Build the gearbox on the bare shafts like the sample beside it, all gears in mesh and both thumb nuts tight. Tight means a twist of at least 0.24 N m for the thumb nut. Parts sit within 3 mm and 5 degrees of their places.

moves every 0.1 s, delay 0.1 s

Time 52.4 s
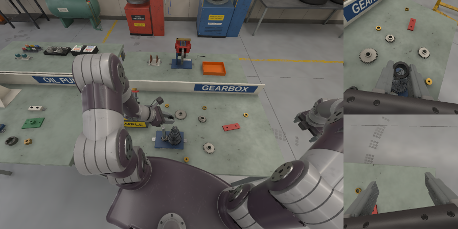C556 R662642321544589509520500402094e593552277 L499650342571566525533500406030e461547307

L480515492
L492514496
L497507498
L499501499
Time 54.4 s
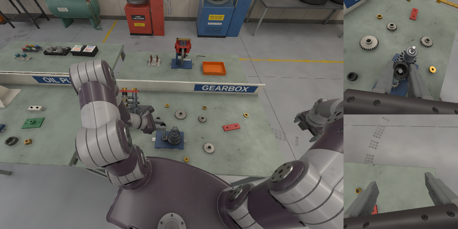C556 R662642321544589509520500402094e593552277 L491662339570567525533500406030e453556314

L499505499
L499505499
L500503499
hold
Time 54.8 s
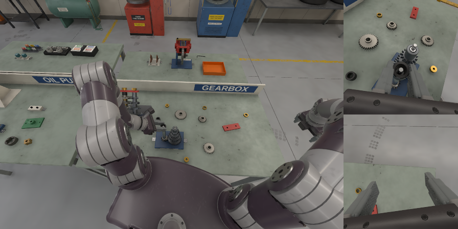C556 R662642321544589509520500402094e593552277 L491664339570567525533500406030e453558315

hold
L499509499
L499521499
L500533499
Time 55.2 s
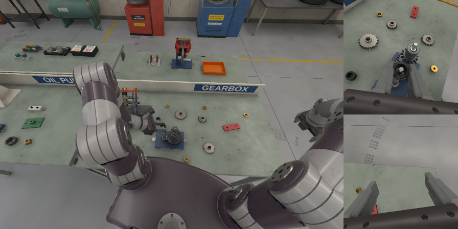C556 R662642321544589509520500402094e593552277 L491666339570567525533500406030e452559316

L500540499
L500543499500500500500
L500543499
L500539499
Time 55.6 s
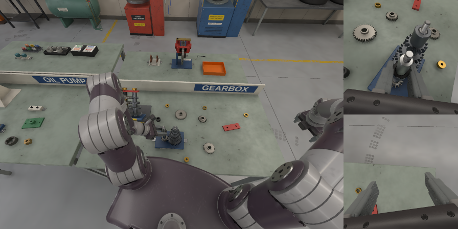C556 R662642321544589509520500402094e593552277 L491682339571566524533499405030e450575324

L500533498
L500522498
L500512498
L500505498
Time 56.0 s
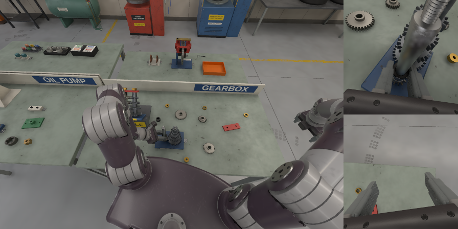C556 R662642321544589509520500402094e593552277 L491696339571567524533500406030e449589327

hold
hold
hold
L500499499500500500500
hold
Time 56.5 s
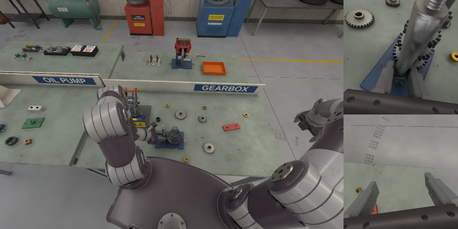C556 R662642321544589509520500402094e593552277 L491697339571566525533500406030e448590328

hold
hold
L500499499500500500514
hold
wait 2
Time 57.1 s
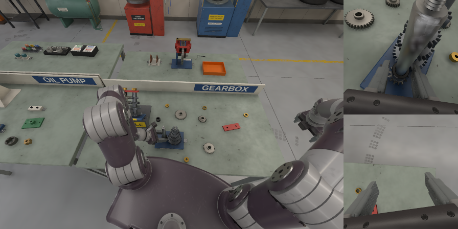C556 R662642321544589509520500402094e593552277 L491697339571566525533500406044e448590328

L499499500
L492494497
L484486494
L476471492
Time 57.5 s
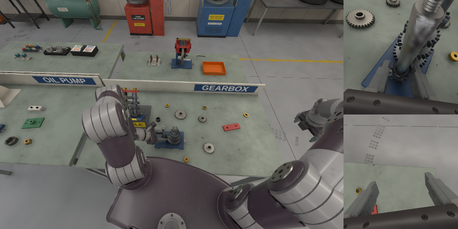C556 R662642321544589509520500402094e592552277 L489695338570566525533500406044e447589327

L472457492
L478445496
L489440502499501500500
L502440508
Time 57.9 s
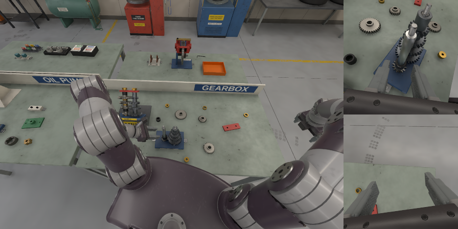C556 R662641321544589509520500402094e593552277 L480677336570567526534501406044e440573320

L514442512499501500512
L528449516
L540457518
L549466519
